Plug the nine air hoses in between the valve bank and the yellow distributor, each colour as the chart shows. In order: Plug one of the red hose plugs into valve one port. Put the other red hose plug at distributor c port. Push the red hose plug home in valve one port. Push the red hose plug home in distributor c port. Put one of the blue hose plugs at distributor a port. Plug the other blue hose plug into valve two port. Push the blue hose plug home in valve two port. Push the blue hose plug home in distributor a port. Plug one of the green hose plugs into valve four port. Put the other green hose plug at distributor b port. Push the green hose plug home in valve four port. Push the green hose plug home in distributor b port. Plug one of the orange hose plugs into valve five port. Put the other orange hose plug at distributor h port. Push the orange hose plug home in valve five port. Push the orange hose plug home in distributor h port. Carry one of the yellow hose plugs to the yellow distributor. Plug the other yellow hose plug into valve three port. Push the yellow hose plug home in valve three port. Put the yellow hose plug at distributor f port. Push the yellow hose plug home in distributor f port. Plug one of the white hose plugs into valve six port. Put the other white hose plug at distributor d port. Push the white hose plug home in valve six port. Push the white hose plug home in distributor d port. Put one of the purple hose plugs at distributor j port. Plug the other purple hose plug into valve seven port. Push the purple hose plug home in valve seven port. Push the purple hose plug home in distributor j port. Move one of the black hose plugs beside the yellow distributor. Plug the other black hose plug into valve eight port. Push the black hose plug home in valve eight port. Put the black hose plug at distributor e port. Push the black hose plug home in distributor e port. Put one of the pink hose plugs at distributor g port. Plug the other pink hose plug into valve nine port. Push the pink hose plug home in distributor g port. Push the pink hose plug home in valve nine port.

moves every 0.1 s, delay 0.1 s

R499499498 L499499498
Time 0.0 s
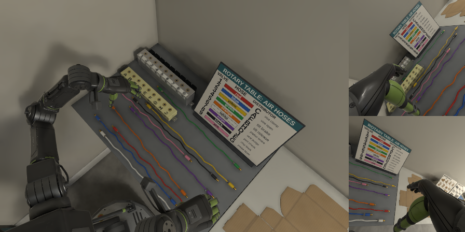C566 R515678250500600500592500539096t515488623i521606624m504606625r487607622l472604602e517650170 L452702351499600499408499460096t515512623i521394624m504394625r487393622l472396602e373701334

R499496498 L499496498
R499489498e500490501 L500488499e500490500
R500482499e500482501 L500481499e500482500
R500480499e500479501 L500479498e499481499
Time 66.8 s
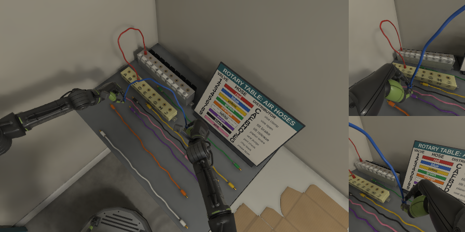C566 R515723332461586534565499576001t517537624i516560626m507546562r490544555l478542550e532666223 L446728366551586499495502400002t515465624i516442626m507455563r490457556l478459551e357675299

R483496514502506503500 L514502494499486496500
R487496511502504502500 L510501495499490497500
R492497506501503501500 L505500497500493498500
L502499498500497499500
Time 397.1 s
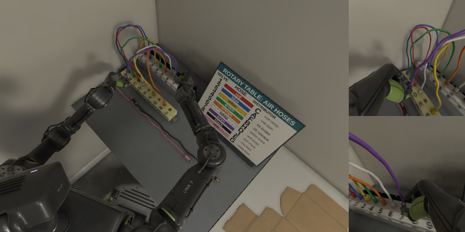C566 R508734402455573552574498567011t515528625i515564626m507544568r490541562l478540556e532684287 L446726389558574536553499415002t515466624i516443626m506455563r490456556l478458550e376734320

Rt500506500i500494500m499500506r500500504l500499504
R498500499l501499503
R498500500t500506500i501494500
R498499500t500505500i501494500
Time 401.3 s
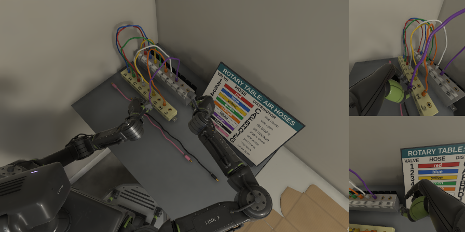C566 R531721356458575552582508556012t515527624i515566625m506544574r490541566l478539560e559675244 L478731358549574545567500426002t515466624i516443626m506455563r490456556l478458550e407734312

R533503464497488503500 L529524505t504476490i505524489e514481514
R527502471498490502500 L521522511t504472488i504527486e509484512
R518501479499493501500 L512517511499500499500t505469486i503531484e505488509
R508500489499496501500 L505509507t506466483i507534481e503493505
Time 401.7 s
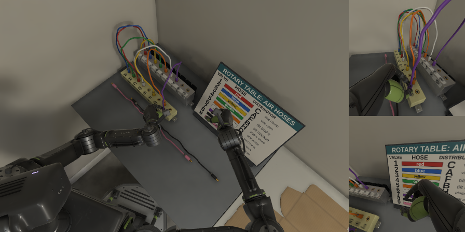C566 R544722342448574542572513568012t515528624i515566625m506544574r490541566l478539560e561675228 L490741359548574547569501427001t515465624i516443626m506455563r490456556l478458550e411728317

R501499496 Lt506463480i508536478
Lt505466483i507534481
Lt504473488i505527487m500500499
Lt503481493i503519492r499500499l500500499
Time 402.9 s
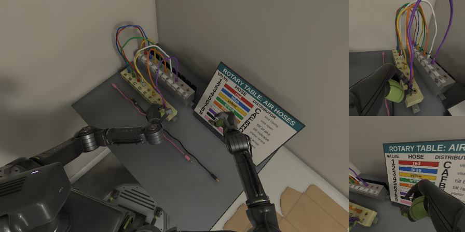C566 R546722340446574540571514569012t515527624i515566625m506544574r490541566l478539560e561675227 L491742361549574546569500427002t516465624i517442626m506455562r489456555l477458550e411727318

hold
hold
hold
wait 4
L503501503500500501500e505493503
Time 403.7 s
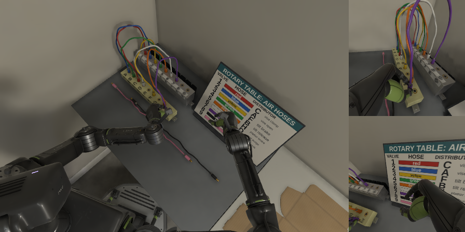C566 R546722340446574540571514569012t515528624i515566625m506544574r490541566l478539560e561675227 L491742361549574546569500427002t516465624i517442626m506455562r489456555l477458550e411727318

L508503507e509486507
L510504508500500501500e510484508
L509504507499500502500t502480493i503521492m500500501r500500501e510485506
L506502505t502477491i504524489e508487505
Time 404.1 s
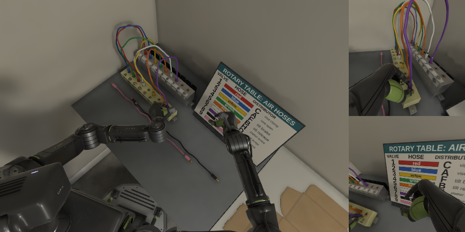C566 R546723340446574540571514569012t515528624i515566625m506544574r490541566l478539560e561675227 L495745364547575546569502427002t516465624i517442626m506455562r489456555l477458550e415721321

L503500503t501480493i501521491e505491504
Lt503483494i499519492
hold
Li503518493
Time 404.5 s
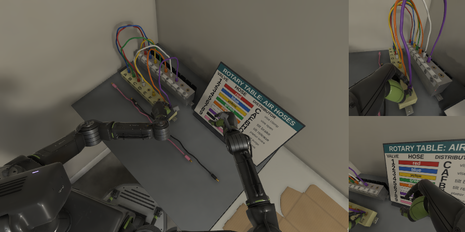C566 R546723340446574540571514569012t515528624i515566625m506544574r490541566l478539560e561675227 L496745365546576546569502427002t515465624i516443626m507455563r489457556l477458551e416719322

hold
hold
hold
L498499500
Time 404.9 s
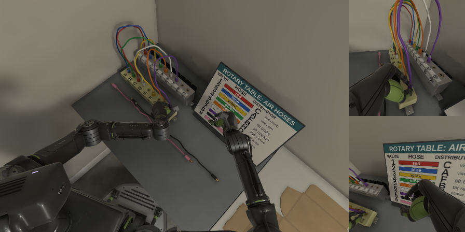C566 R546722340446574540571514569012t515528624i515566625m506544574r490541566l478539560e561675227 L496745365546576546569502427002t516466624i516443626m507455563r489457556l477458551e416719322

L497498500
hold
L498499499t500482493
hold
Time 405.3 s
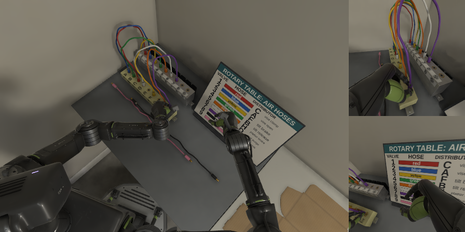C566 R546722340446574540571514569012t515527624i515566625m506544574r490541566l478539560e561675227 L496745365546576545569502427002t516466624i516443626m507455563r489457556l477458551e415719322

hold
hold
hold
hold
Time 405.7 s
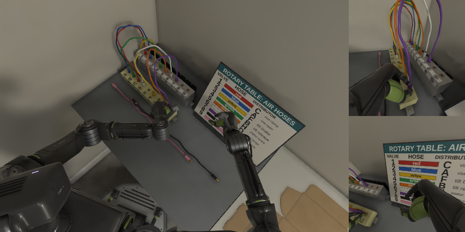C566 R546722340446574540571514569012t515527624i515566625m506544574r490541566l478539560e561675227 L496745365546576546569502427002t516465624i516443626m507455563r489457556l477458551e415719322

hold
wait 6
L499500500501500502500
L499501501502500503500e505493501
L498502501502500502500e503492504
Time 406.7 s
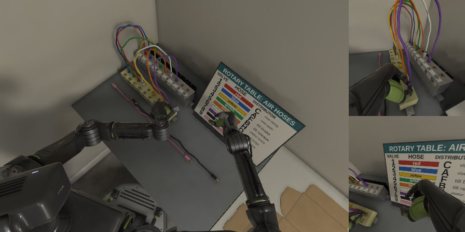C566 R546722340446574540571514569012t515527624i515566625m506544574r490541566l478539560e561675227 L496746365544577546569504427002t516465624i516443626m507455563r489457556l477458551e416718322

L497502501e500494504
L497503501e500496503
L497502501e500496503
hold
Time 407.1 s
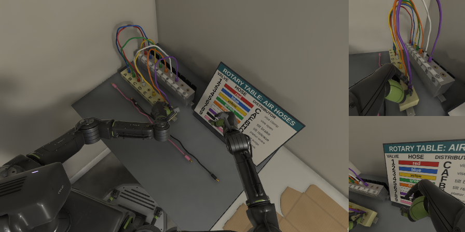C566 R546723340446574540571514569012t515527624i515566625m506544574r490541566l478539560e561675227 L495747366544576547569506427002t516465624i516443626m507455563r489457556l477458551e415716324

hold
Lt500482494i504519493
hold
Li502519492
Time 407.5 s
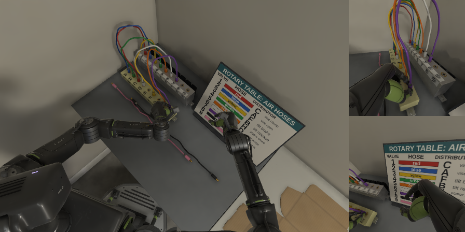C566 R546722340446574540571514569012t515527624i515566625m506544574r490541566l478539560e561675227 L495747366544576547568505427002t516465624i520443627m507455563r489457556l477458551e415716324

Lt500481493i499520491
Lt501479492i501523490
Li504522491
Lt501480492i504521491
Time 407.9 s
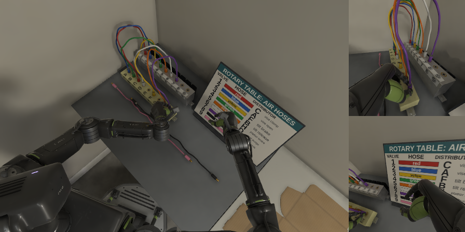C566 R546722340446574540571514569012t515527624i515566625m506544574r490541566l478539560e561675228 L495747366544576547569505427002t515465624i516443626m507455563r489457556l477458551e415716324

Lt502477491i505524489
Lt502473488i504528486
Lt502472488i505530485
Lt501479492i504522490m500500499r500500499
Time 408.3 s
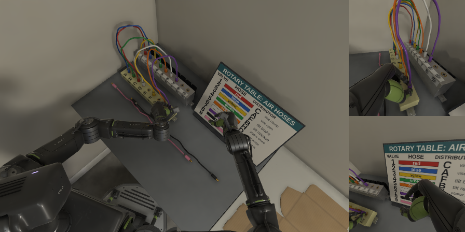C566 R546722340446574540571514569012t515528624i515566625m506544574r490541566l478539560e561675228 L495747366544576547569505427001t515465624i516443626m507455563r489457556l477458551e415716324

Lt500483494i503519493
hold
Lt501480492i503521491
Lt501483494i504520492
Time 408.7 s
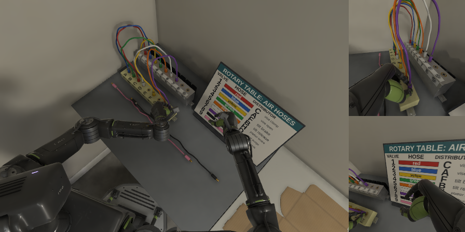C566 R546722340446574540571514569012t515528624i515566625m506544574r490541566l478539560e561675228 L495747366544576547569505427001t515465624i517442626m507455562r489457555l477458551e415716324

L499500500m500500501
L499501500t501479492i499523489
L499503499t502475490i501527487e503496501
L499505499t503472487i503530484e503494502
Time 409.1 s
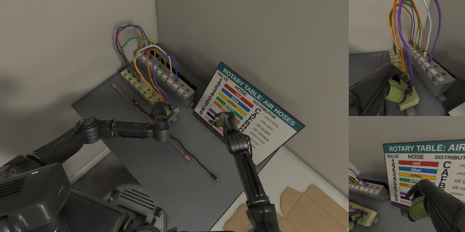C566 R546722340446574540571514569012t515527624i515566625m506544574r490541566l478539560e561675228 L495748366544576547569505427001t515465624i517443626m507455563r489457555l477458551e415715324

L499506499t504469485i506533482e503496501
Lt504465482i508536479
Lt504464481i508537478
hold
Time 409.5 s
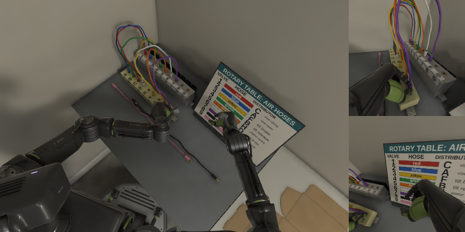C566 R546722340446574540571514569012t515527624i515566625m506544574r490541566l478539560e561675228 L495749366544576548569506428000t516464623i516443626m507455563r489457555l477458551e416714325

hold
hold
hold
Lt502476490i505526488
L499501500t500494498i501507498e502495502
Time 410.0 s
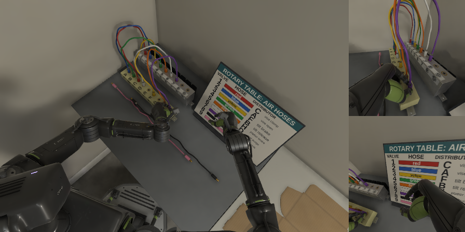C566 R546722340446574540571514569012t515528624i515566625m506544574r490541566l478539560e561675228 L495749366544576548569506428000t516464623i516443626m507455563r489457555l477458551e416714325

L499499500t500502500i500499500e502492504
L498496499t500503500i500497500e502492504
L498490498t500506500i499493499m500500501r500501501l500501501
L498486498t500506500i499493499m500502504r500502504l501502503
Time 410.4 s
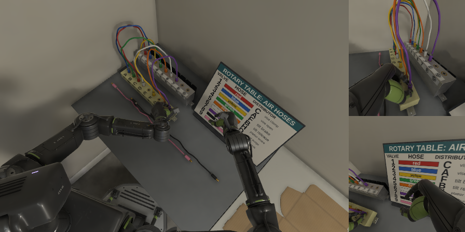C566 R546723340446574540571514569012t515528624i515566625m506544574r490541566l478539560e561675227 L495747366544576547569506427006t515468624i516439626m507455563r489457556l477458551e415711327

L498489498t500503500i499496499m500501503l501502505
Lt500500501m500501507r500502506l501501503
Li500501500m500500505r500501504l501502503
Ll501502503
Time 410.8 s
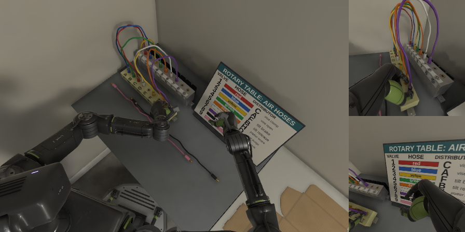C566 R546722340446574540571514569012t515528624i515566625m506544574r490541566l478539560e561675227 L495744365544576547569506427010t515471624i515434625m507457570r490460562l478460555e415710328

L499499500t500495500i501504500m499500505r500500504l501501504
L499499501499500500500t500494500i501505500
L499499503i500505500
L499498502t500495500i500505500
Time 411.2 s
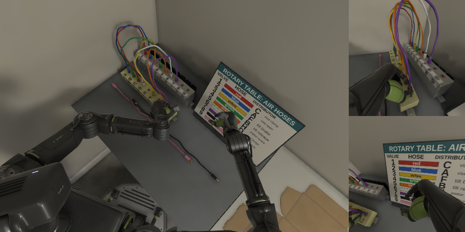C566 R546722340446574540571514569012t515528624i515566625m506544574r490541566l478539560e561675227 L495745366544577547568505427003t515466625i516439625m506457574r490460566l479461559e415710328

L499497500t499500500i500505500
Li501505500
Li501505500
L498500500t500498500i500502500
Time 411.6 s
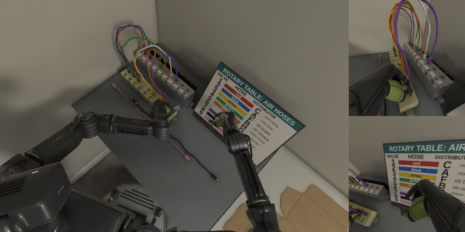C566 R546722340446574540571514569012t515528624i515566625m506544574r490541566l478539560e561675227 L495744366544577547568505427001t515466625i516444626m506457575r490460566l479461559e416710328

L499501499t501487496i501511496m500500498r500500499l500499499
L499503499t503476491i504520490m501500497r500500497l501499498
L499505499t504468486i506529485m501500497l501500497
L499507499i506528485m500500497r500500497l501500497
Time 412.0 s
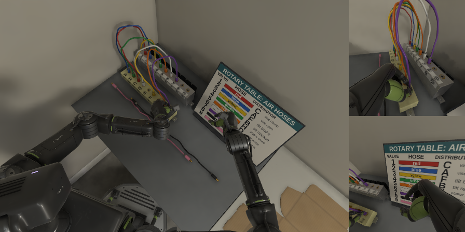C566 R546722340446574540571514569012t515527624i515566625m506544574r490541566l478539560e561675227 L496745366544577547569505427000t515463624i516446625m507457572r490460563l479461557e416710327

L499509499m500500497r500500497
L499510499m500500497l500500498
L499512499m500500497r500500497l500500498
L498513499
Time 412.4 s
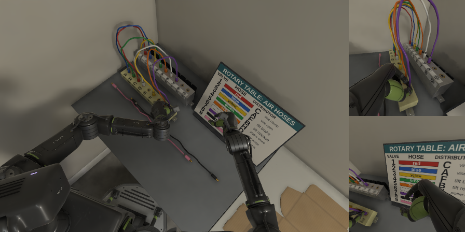C566 R545722340446574540571514569012t515528624i515566625m506544574r490541566l478539560e561675228 L496746366545576548569505427000t516462624i516445625m506457568r490460560l479461554e416711327

L498514498m500500497r500499497l500499498
L499511499
Lm500500497r500499498l500499498
hold
hold
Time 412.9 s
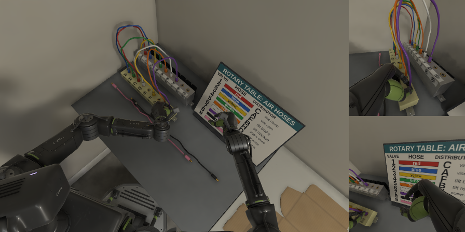C566 R545722340446574540571514569012t515527624i515566625m506544574r490541566l478539560e561675228 L496747366545576548569505427000t517462624i516445625m506456565r490459557l478460552e416712326

R498499497499501499500 L499507500t501474488i505525487r500499500
R496498493497502499500 L499503500t499488495i502511495m500500502r500500503l501500502
R494497489495503499500 L499499500t498504499i499494499m500500508r500501504l501501506
R493497487494504499500 L497495499t498510500i499489500m500500506r500501508l500501505e500496502
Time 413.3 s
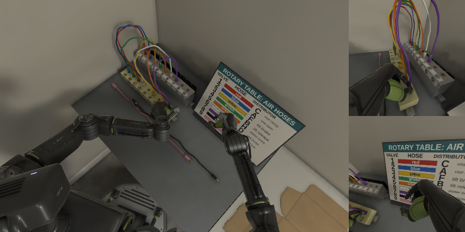C566 R545722337448577538573516566012t515528624i515566625m506544574r490541566l478539560e561674226 L496747366544577547568505427000t517464624i516444625m507457567r490459560l479460554e416711327

R493496486494504499500 L489490491499500499500t498511500i499488500r500501506e492497506
R492496485494504499500 L480486484500500497500t499508501i499491501m500500502r500500504l500500502e483500509
R492496485494504499500 L474483485501502499500t500503500i500497500m500500502
R492496486494503499500 L472482491502505503500m500500502r500500501l500500502
